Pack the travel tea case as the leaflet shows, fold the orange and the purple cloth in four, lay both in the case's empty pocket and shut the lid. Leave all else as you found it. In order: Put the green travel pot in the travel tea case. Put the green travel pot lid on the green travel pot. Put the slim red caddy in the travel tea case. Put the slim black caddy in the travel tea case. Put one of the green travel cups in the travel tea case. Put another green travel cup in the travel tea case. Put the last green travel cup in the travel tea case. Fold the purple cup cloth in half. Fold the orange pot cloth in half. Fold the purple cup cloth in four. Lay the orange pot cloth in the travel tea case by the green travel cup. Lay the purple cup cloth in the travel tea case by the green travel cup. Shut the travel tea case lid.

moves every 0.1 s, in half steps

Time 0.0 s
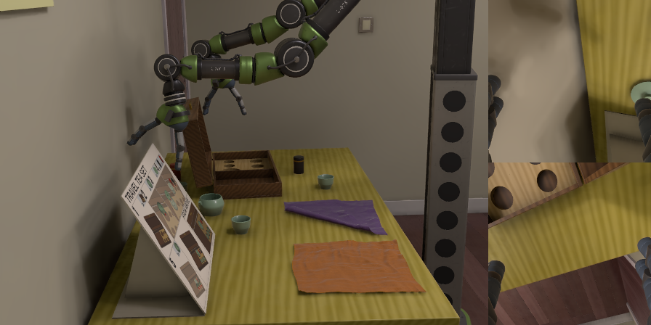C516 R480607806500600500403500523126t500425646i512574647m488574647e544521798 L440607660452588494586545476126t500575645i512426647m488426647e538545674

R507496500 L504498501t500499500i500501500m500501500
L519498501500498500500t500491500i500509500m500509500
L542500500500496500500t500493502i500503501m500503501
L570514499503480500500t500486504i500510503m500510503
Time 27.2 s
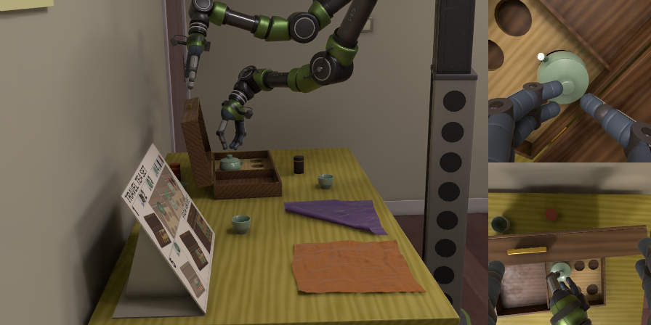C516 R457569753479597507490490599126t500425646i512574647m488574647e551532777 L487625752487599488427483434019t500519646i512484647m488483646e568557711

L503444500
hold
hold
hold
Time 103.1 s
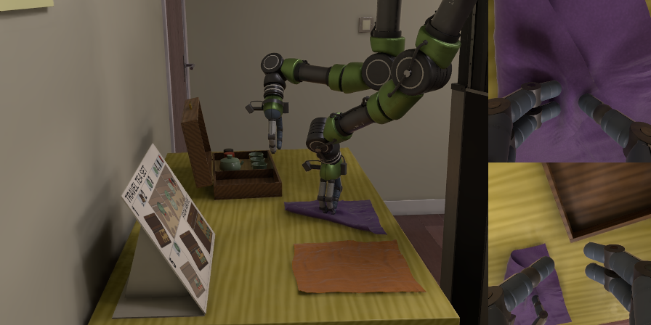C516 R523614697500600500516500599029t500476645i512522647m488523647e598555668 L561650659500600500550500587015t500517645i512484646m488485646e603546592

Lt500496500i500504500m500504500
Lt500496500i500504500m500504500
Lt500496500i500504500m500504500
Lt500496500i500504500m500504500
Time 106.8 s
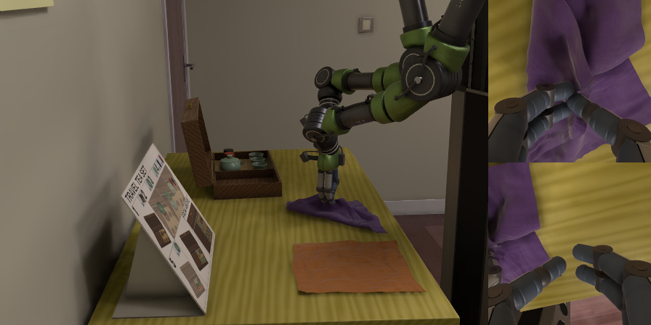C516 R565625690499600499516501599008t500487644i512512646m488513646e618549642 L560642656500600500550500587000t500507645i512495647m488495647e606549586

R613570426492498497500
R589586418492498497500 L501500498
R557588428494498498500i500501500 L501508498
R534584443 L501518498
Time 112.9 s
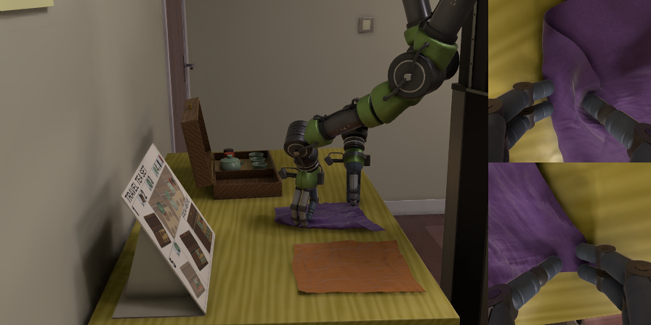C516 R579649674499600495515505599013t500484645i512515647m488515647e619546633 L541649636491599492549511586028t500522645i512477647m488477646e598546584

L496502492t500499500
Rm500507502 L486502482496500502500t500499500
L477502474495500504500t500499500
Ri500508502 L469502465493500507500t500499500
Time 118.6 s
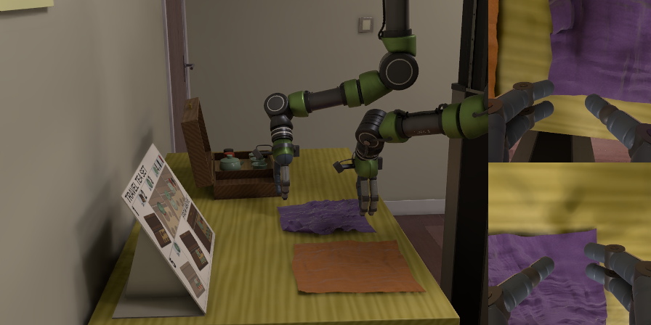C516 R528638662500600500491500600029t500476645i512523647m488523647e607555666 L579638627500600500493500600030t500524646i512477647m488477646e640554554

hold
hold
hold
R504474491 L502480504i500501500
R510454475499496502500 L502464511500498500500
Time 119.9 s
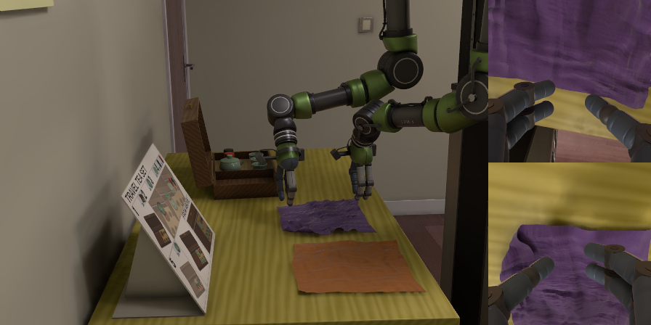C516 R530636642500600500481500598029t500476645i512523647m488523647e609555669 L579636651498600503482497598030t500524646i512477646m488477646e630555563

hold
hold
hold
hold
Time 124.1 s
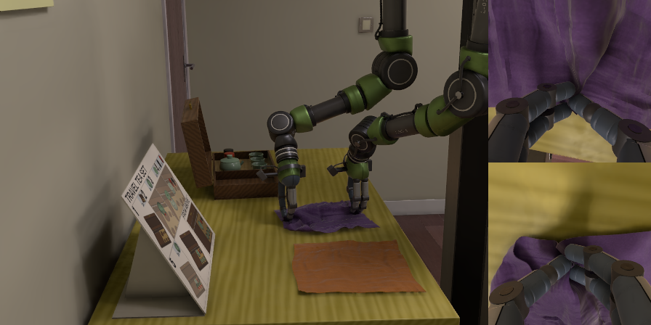C516 R531646642500600500479500598000t500493646i512504647m488505647e605555668 L578646652500600500479500598000t500508645i512497646m488496646e626555570

R503450500 L503452500
R503454500 L503454500
R503468500 L503468500
R502482501
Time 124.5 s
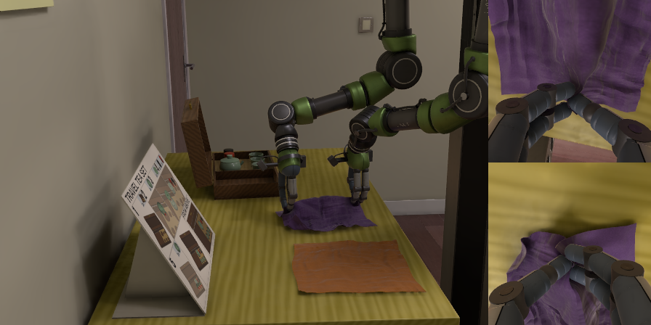C516 R531640642500600500479500598000t500493646i512504647m488505647e608555669 L578640652500600500479500598000t500508645i512497646m488496646e627555568

L501492498
hold
hold
R501498498
R502494501 L503496500
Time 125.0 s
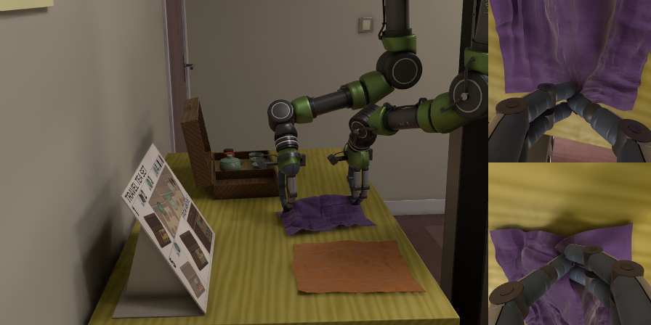C516 R531639642500600500479500598000t500493646i512504647m488505647e608555669 L578639652500600500479500598000t500508645i512497646m488496646e628555567

R500476510500504500500 L505478504505504504500
R498454523500510500500 L509454509511510508500
R496430536500514500500 L511430513522514514500
R495414548500518500500 L513414517527518517500
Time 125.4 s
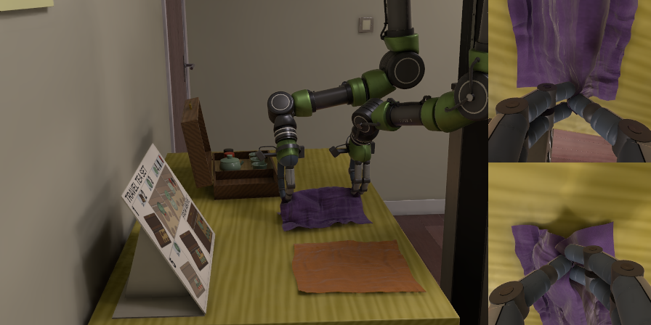C516 R530633645500600500484500599000t500493646i512504647m488505647e610555668 L578633653496600507484493598000t500508645i512497646m488496646e630555564

R495406558500518500500 L512408524530518519500
R495406568501520498500 L511408533532520521500
R495416578501518498500 L510416544529518518500
R497432576503516500500 L509432546523516516500
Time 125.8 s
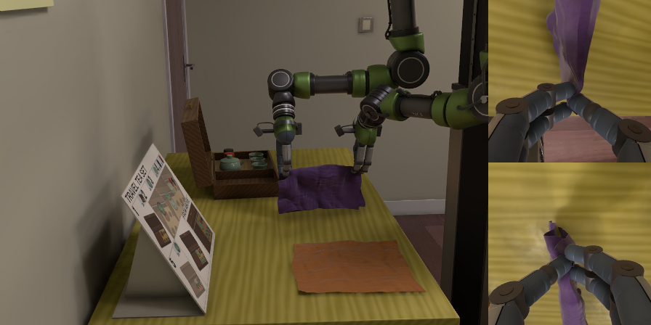C516 R529619656500600499494501600000t500493646i512504647m488505647e613554667 L580619658488597523495476597000t500508645i512497646m488496646e634555558

R497470538502512501500 L507470517510512507500
R500510490 L506510477497506500500
R501542447504504501500 L505542442487504493500
R502558425508500499500 L505558425486502492500
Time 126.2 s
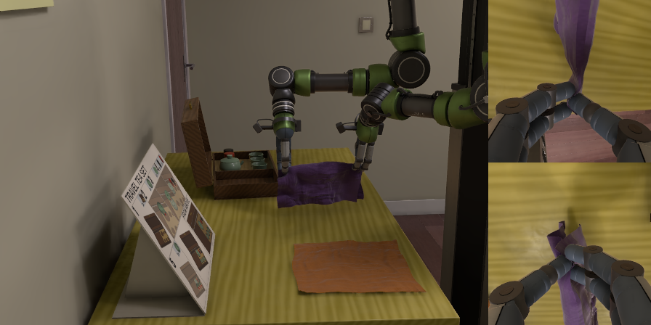C516 R529620655500600501498499600000t500493646i512504647m488505647e614554666 L580620656488597523499477597000t500508645i512497646m488496646e635555556

R502566415516500499500 L504566419491502489500
R503568414523500502500 L504570416498500489500
R504572412528500503500 L502572415502500487500
R504572412530500502500 L502572415507502487500
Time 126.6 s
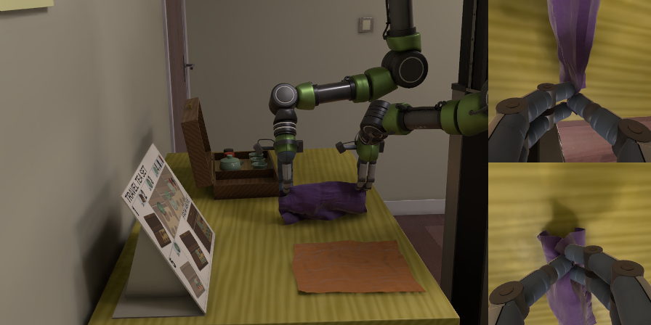C516 R529631643500599513498487599000t500493646i512504647m488505647e612554670 L580630644494597521498478598000t500508645i512497646m488496646e639555553

R503566414530500502500 L504568416511502488500
R503558418530500502500 L504562419514502491500
R503548421529500501500 L505552422519500494500
R502542425528500503500 L505544425522500496500
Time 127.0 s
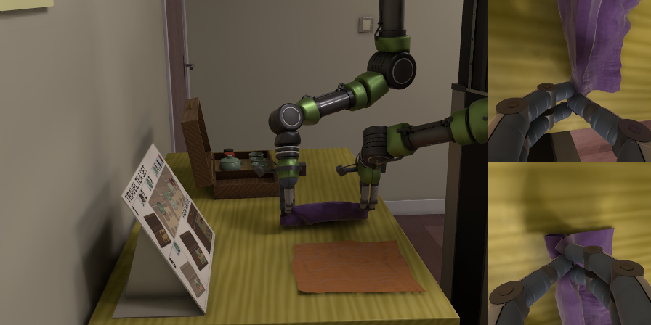C516 R529640631500596529498471596000t500493646i512504647m488505647e603555670 L581640631499596529498471596000t500508645i512497646m488496646e643554553

R501536427526500502500 L504538426526500499500
R503532428526500502500 L504534429527500500500
R503530431524500500500 L505532432526500502500
R503526438522500501500 L503528441523500502500
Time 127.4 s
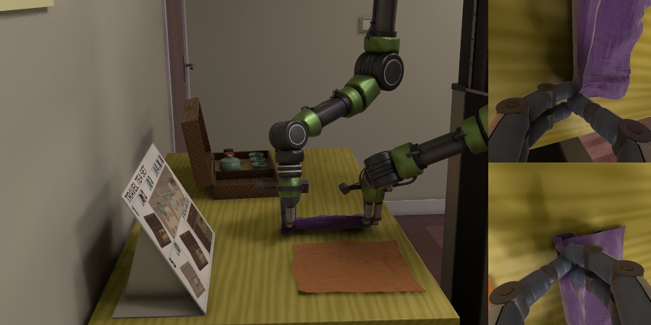C516 R529645620500591542498458591000t500493646i512504647m488505647e593555664 L581645621499591542498458591000t500508645i512497646m488496646e648553555

R503518455516500502500 L503520458516500502500
hold
L503506490504500501500
R501500498500500500500
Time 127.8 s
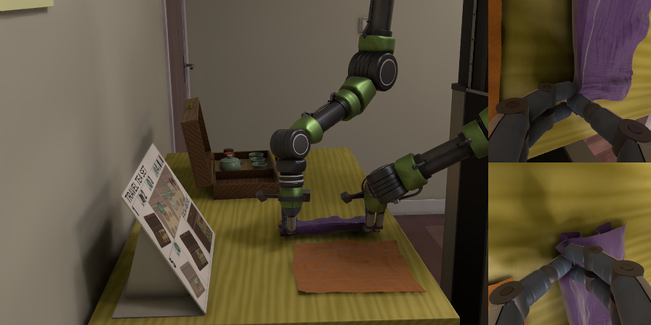C516 R530647616499588547498453588000t500493646i512504647m488505647e588554658 L581647617499588547498453588000t500508645i512497646m488496646e648554557

L503500500
hold
Lt500486493
Rt500509495i500495497m500494496 Lt500493496i500504497m500504497
Rt500494498i500508499m500508499 Lt500506499i500491499m500491499
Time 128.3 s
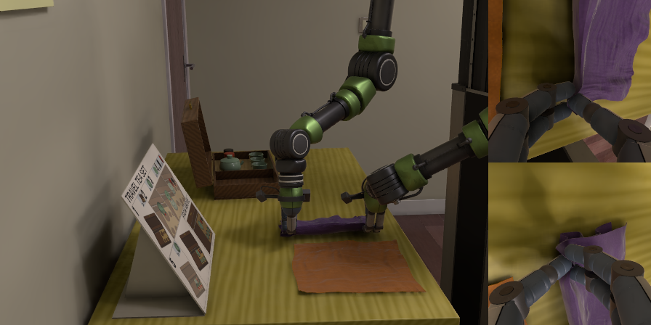C516 R530647616499588547498453588000t500493646i512504647m488505647e588554658 L581647617499588547498453588000t500508645i512496646m488495646e648554558

Rt500484500i500515500m500517500 Lt500515500i500482500m500483500
Rt500482500i500519500m500518500 Lt500517502i500481501m500482501
Rt500487501i500514501 Lt500513501m500487501
Rt500495500m500506500 Lt500505500i500494500m500494500
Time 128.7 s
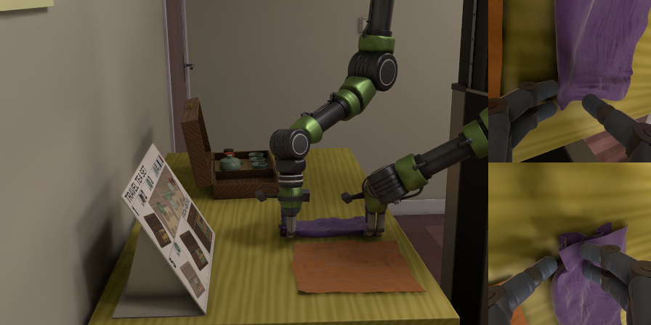C516 R529647616499588547498453588026t500477645i512520646m488521646e588554658 L581647617499588547498453588027t500523646i512479647m488479647e648554558

Ri500502500 Lt500501500m500499500
R503498500 L500498500
R502488494496500499500 L502488494496500499500
R502474487493500500500 L502474487493500500500
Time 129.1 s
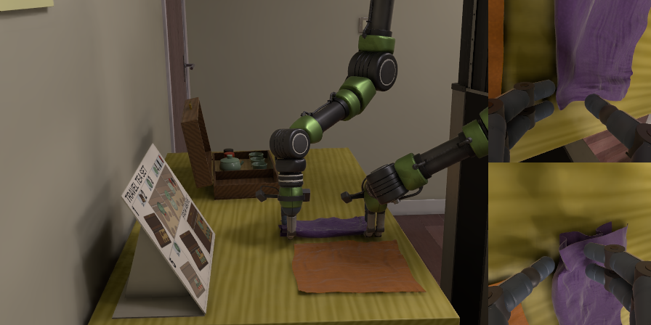C516 R530646615499589546498454589029t500476645i512522646m488523646e588554658 L581646616499589546498454589029t500524645i512477646m488478647e648554558

R502462484486500499500 L503462482486500499500
R503454485480500500500 L502456484480500500500
R503452492473500500500 L503454490476500502500
R501452496470500501500 L502452494475500504500
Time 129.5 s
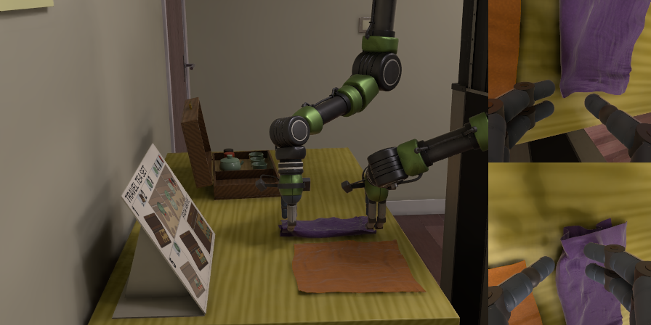C516 R530640613499593537498463593029t500476645i512522646m488523646e591555662 L581640614499593538498462593029t500524645i512477646m488478647e653552556

R501458498471500499500 L502456497476498505500
R500464500476500500500 L502462501483498507500
R502476501 L502474501
hold
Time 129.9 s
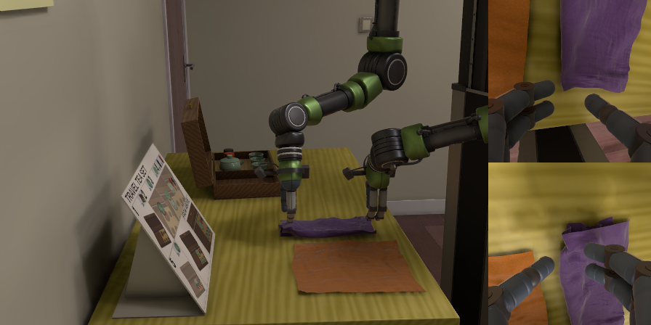C516 R530635613499597525498475597029t500476645i512522646m488523646e596555666 L581635613496596529498471596029t500524645i512477646m488478647e657551552

hold
hold
hold
R505498479496500499500 L507500480496500499500
R509500457493500500500 L513502455491502499500
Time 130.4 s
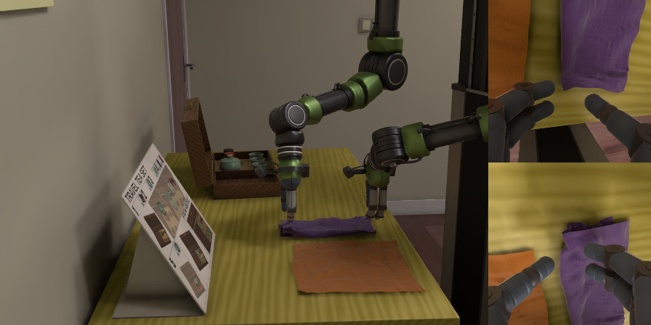C516 R530634612500597524498476597029t500476645i512522646m488523646e596555666 L581634613496596528498471596029t500524645i512477646m488478647e657551552

R516500423486502499500 L520502418482502497500
R522502395481502499500 L524502389478502496500
R527502371477504501500 L529504368474502496500
R528502359476504500500 L533504356471504496500
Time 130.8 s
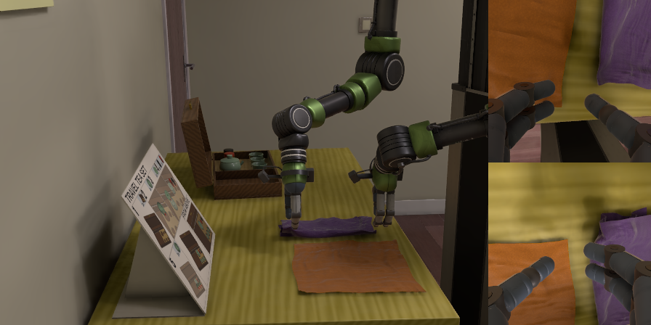C516 R532635598500599517499483599029t500476645i512522646m488523646e593555663 L584635599497598519499480598029t500524646i512477646m488478647e664549556

R529504358476504500500 L534504354471504496500
R526502366476504500500 L534504361471504496500
R522502388478502499500 L528502382475502497500
R518502414483502500500 L523502410480502498500
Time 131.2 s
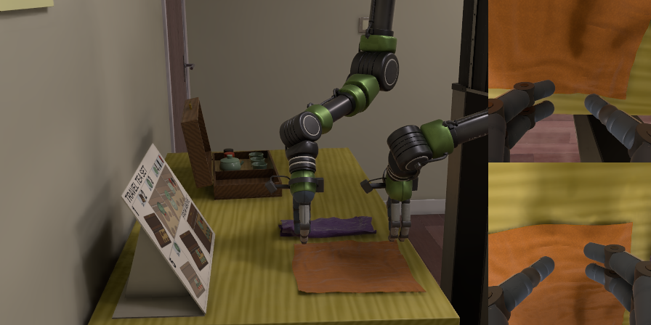C516 R536635577500600505501495600029t500476645i512522646m488523646e589554656 L589636577499600506501494600029t500524646i512477646m488478647e668548567

R513500448 L515502442487502498500
R507500473
L504500488
hold
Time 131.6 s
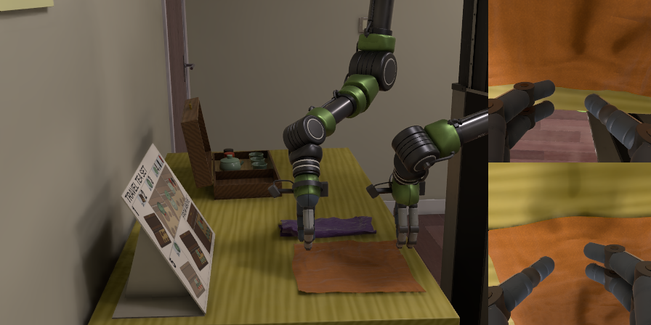C516 R537636570500600500501500600029t500476645i512522646m488523646e587553653 L590636570500600501501499600029t500524646i512477646m488478647e668547571

hold
hold
R496522502499500502500 L495520504
R490544503 L489542505
R488564503 L489562505498498499500
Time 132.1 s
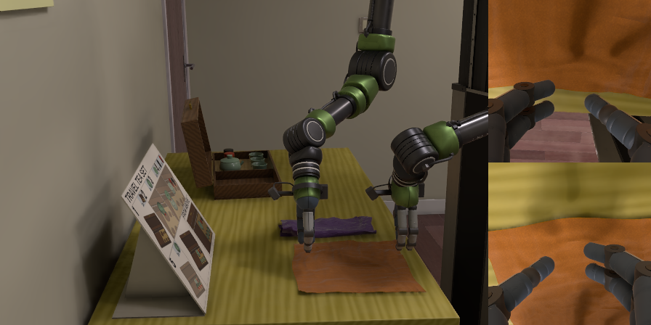C516 R537638570500600500501500600029t500476645i512522646m488523646e587553652 L590638570500600500502500600029t500524646i512477646m488478647e666548571

R488568503 L490570503
R493562503 L494564501
R498550503 L499552502
R500532503 L502532501
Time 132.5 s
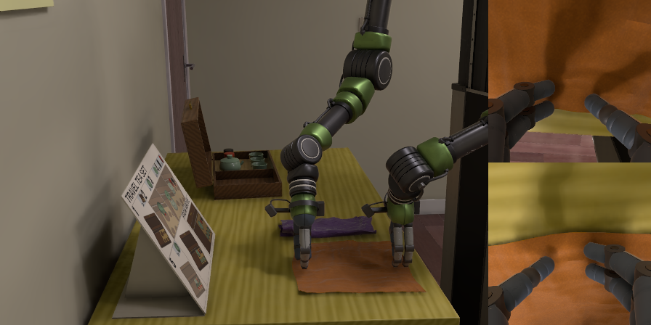C516 R535648570500600500501500600029t500476645i512522646m488523646e583552648 L588648570501600500501500600029t500524646i512477646m488478647e661550569

L503516502
R502506501
hold
hold
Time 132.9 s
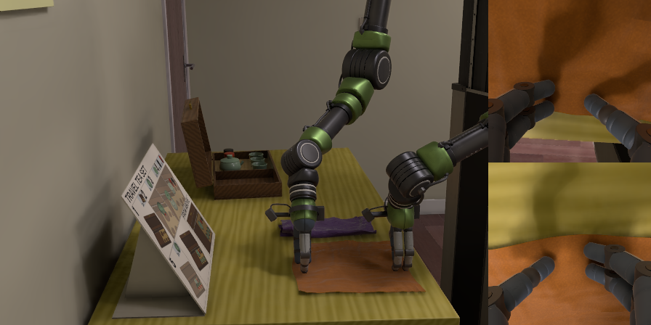C516 R535650571500600500501500600029t500476645i512522646m488523646e582551647 L588650570500600500501500600029t500523645i512477646m488478647e661550569

R502502501
Rt500503500i500497500m500496500 Lt500497500i500503500m500504500
Rt500504500i500496500 Lt500496500i500504500m500505500
Rm500496500
Rt500504500i500496500m500496500 Lt500496500i500504500m500505500
